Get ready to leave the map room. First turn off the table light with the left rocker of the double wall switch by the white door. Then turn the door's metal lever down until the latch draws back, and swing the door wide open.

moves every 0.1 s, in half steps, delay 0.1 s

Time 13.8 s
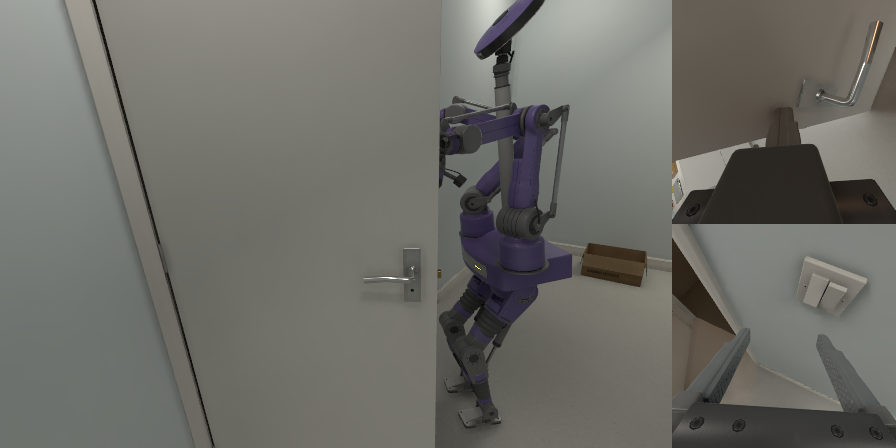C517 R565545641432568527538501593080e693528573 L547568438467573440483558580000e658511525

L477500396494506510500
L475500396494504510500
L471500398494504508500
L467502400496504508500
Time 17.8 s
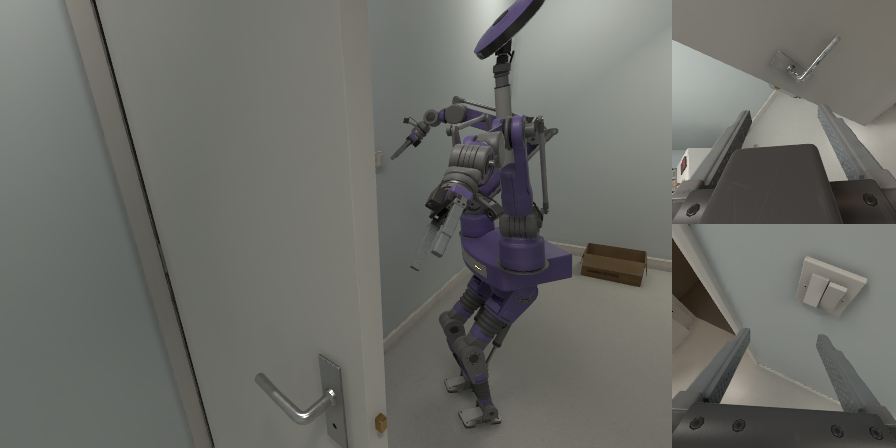C517 R565545640432568528538501593080e693528573 L531560374446557438479562576080e627517495

hold
hold
hold
hold
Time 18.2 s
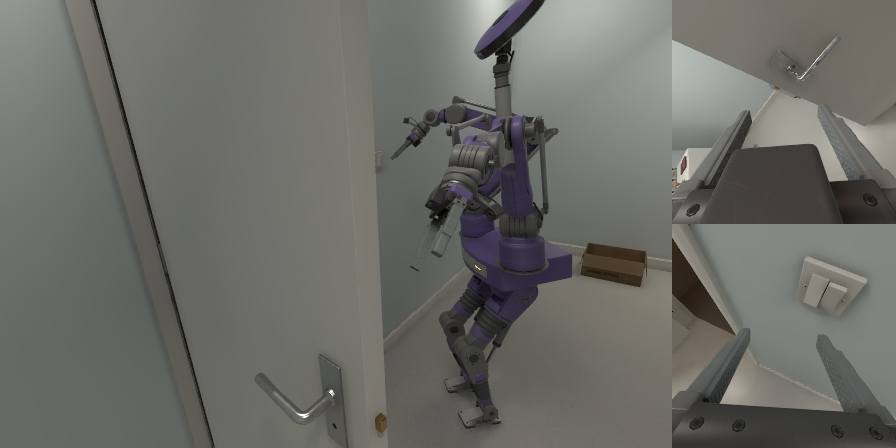C517 R565545640432568528538501593080e693528573 L531560374446557438479562576080e627517495

done
